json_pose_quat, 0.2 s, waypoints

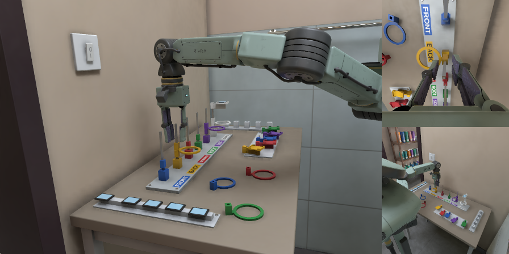R 763 215 111, 0 0 -100, 100 6 0, 30. Base. Camera 364 935 324, 42 -88 -22, -90 -42 -5
{"arm": {"position": [0.763, 0.215, 0.111], "rotation": [0.000, -0.687, -0.727, 0.001], "gripper": 0.030}, "base": [0.000, 0.000, 0.000]}

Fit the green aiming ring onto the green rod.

{"arm": {"position": [0.763, 0.215, 0.147]}}
